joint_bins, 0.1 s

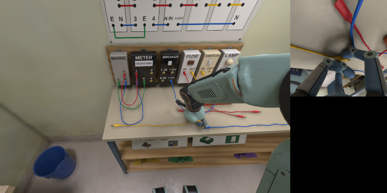R joints -1 6 120 -31 42 106, 393 -77 -1, 5 -34 -94, 14 -93 35, 28, tips 0 28 100, 16 10 132, -16 9 133. Torso joints 106. Base. Camera 75 205 535, 70 -4 -72, -6 -100 0

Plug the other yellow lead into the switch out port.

128 128 128 128 128 128 20 128 128 129 124 126 121 131 126 120 128 128 128 128
